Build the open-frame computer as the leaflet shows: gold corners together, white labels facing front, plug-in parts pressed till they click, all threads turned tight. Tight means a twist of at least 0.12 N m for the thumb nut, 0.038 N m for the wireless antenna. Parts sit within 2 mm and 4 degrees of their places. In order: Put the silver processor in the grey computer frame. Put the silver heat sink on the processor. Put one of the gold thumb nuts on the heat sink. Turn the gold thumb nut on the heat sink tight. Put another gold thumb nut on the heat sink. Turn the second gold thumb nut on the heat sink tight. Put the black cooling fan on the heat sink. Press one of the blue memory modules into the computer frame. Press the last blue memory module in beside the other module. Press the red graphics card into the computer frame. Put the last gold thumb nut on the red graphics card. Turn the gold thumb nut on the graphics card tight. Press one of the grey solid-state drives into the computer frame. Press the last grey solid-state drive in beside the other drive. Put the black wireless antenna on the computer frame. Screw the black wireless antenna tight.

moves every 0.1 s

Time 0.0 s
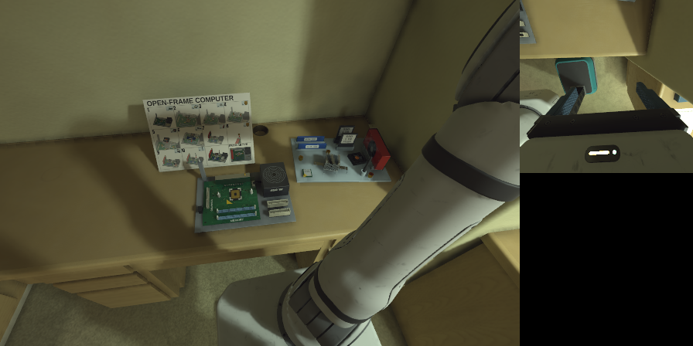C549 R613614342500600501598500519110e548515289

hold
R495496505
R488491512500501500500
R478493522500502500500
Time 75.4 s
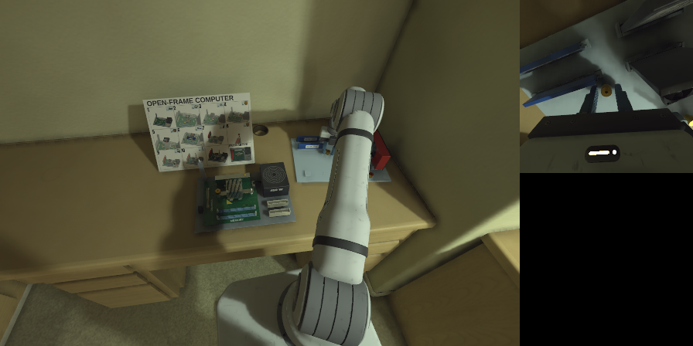C549 R575688440500600500597500476031e555579364

R500500500
hold
hold
hold
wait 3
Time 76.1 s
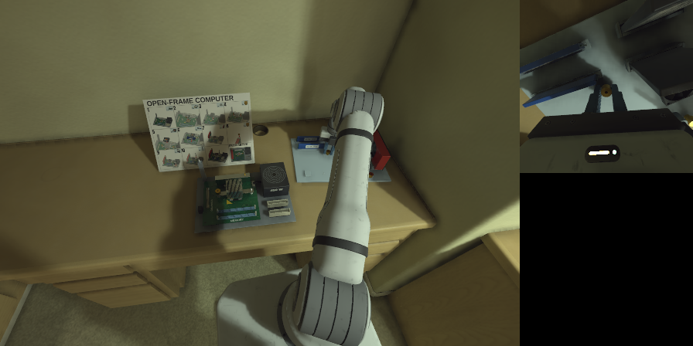C549 R575688440500600500597500476018e555580364

R499490499
R497481498500498500500
R491477494500488500500
R484477489500477500500
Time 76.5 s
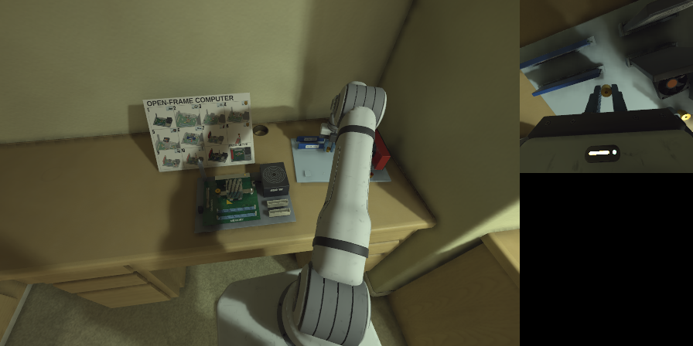C549 R573682439500600500599500483018e553574363

R477479485499470500500
R473481483499466500500
R471484481500465500500
R470485480500465501500
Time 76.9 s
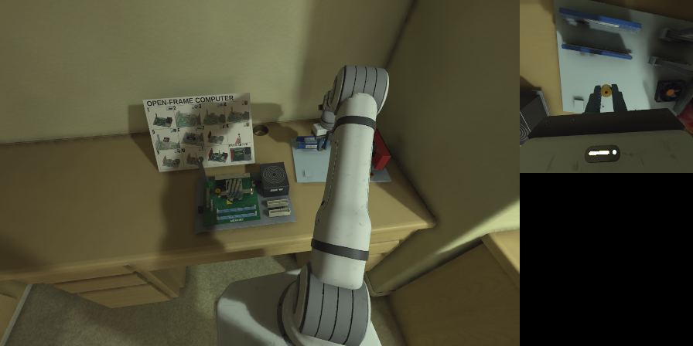C549 R562674431500600500595499532018e547561357

R468486479499465501500
R468488479499464500500
R467489478500464500500
R466489478500465500500
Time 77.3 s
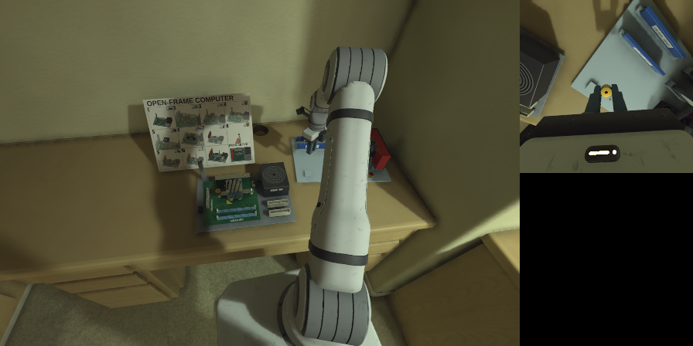C549 R548668422500600500565499576018e539550352

R466490478499465500500
R466492478499465501500
R466493477499465501500
R466493477500465500500
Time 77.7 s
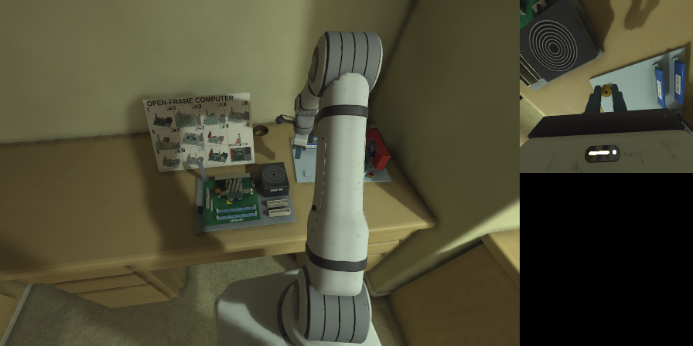C549 R533665412500600500517500598018e531542345

R466494478500465500500
R466495478500465501500
R466497477499465501500
R466498478499465500500
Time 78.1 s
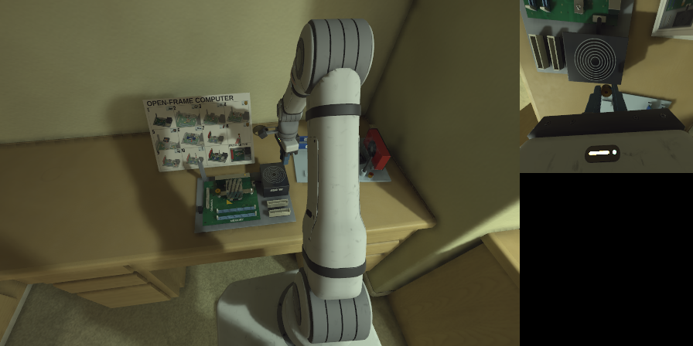C549 R518663403500600500465500594018e523537339

R466500478500465500500
R467501478500464501500
R469503479500464501500
R469505480500465501500
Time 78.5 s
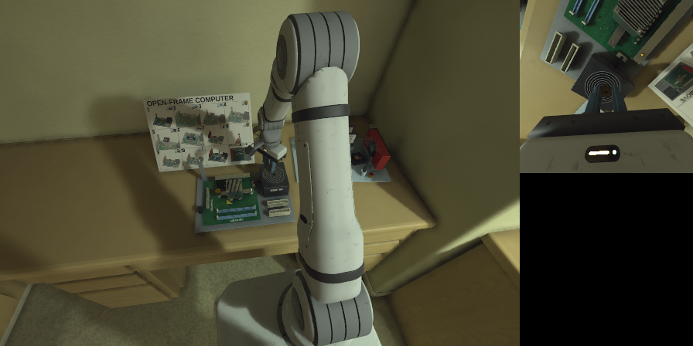C549 R504664393500600501422500562018e516534335

R470508481499465500500
R472511482499465500500
R477516484500468501500
R482520487500472501500
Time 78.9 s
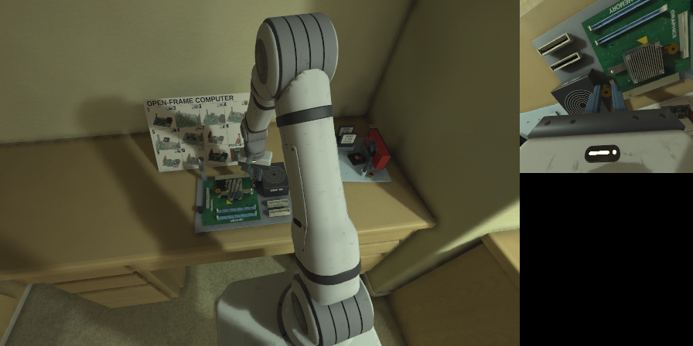C549 R492669385500600500401500515018e509534334

R488520492500483500500
R493519496500494500500
R497512498
hold
